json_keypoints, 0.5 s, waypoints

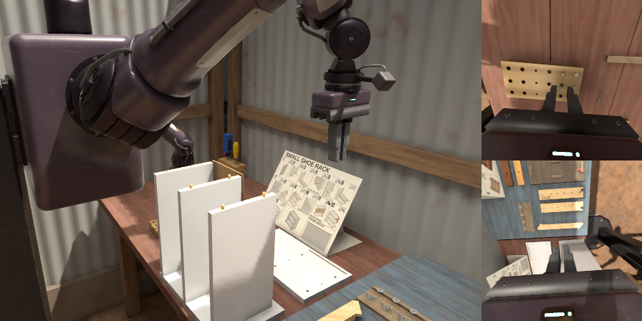R 449 -272 512, 1 -1 -100, -100 -3 -1, 7. L 486 504 77, 0 1 -100, 100 -5 0, 20. Base. Camera -72 -705 711, 54 78 -31, 82 -57 1
{"right": {"points": [448.4, -271.3, 631.9, 463.1, -271.7, 512.0, 435.7, -272.4, 511.8]}, "left": {"points": [486.3, 503.6, 197.1, 506.0, 503.4, 77.0, 466.0, 505.5, 77.2]}, "base": [0.0, 0.0, 0.000]}

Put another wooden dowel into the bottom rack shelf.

{"right": {"points": [448.6, -271.3, 631.8, 463.8, -271.6, 511.9, 435.1, -272.4, 511.7]}, "left": {"points": [484.9, 500.5, 171.3, 504.9, 500.5, 51.3, 464.9, 502.6, 51.3]}, "base": [-0.1, -0.1, 0.000]}
